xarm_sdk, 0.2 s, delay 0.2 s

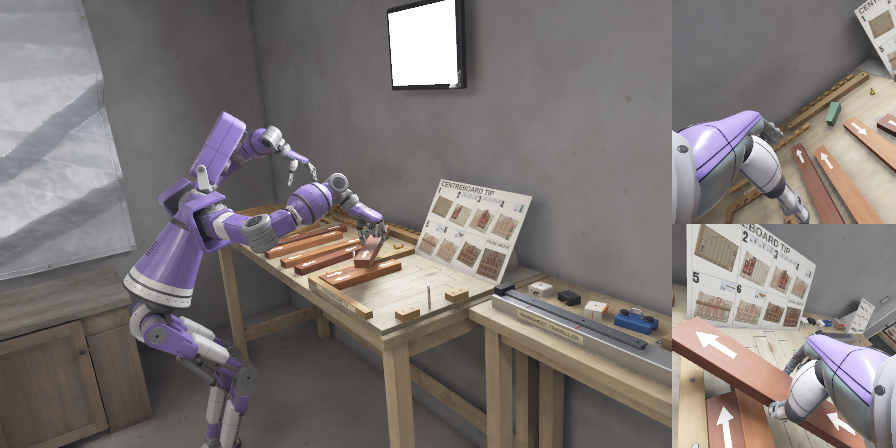R 485 -551 144, 1 1 -100, 70 -72 0, 26, tips 15 18 124, 16 74 125, 6 45 63, -10 44 55. L 508 5 267, 0 0 -100, -100 0 0, 96, tips 15 12 123, 21 -106 124, 4 -106 125, -13 -107 122. Base. Camera -374 -1965 703, 44 85 -28, 87 -48 -10
right.set_servo_cartesian([484.7, -550.9, 144.1, -179.9, -0.9, 44.2])
right.set_gripper_position(230)
right.move_thumb(15.4, 18.5, 124.3)
right.move_index(16.2, 74.3, 125.4)
right.move_middle(6.2, 44.7, 63.0)
right.move_ring(-10.0, 43.6, 55.3)
left.set_servo_cartesian([507.8, 4.7, 266.7, 180.0, 0.0, -90.0])
left.set_gripper_position(850)
left.move_thumb(15.1, 12.0, 123.1)
left.move_index(21.1, -105.7, 124.2)
left.move_middle(4.0, -106.2, 125.3)
left.move_ring(-12.5, -106.9, 121.6)
base.move(0.0, 0.0, 0.0)

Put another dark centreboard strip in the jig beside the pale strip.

right.set_servo_cartesian([483.5, -590.7, 144.1, -179.6, -0.4, 12.3])
right.set_gripper_position(97)
right.move_thumb(17.1, 42.8, 118.2)
right.move_index(18.5, 49.6, 118.5)
right.move_middle(6.3, 44.7, 62.9)
right.move_ring(-10.0, 43.7, 55.3)
left.set_servo_cartesian([507.9, 4.9, 266.6, 180.0, -0.1, -90.0])
base.move(0.0, -0.1, 0.0)
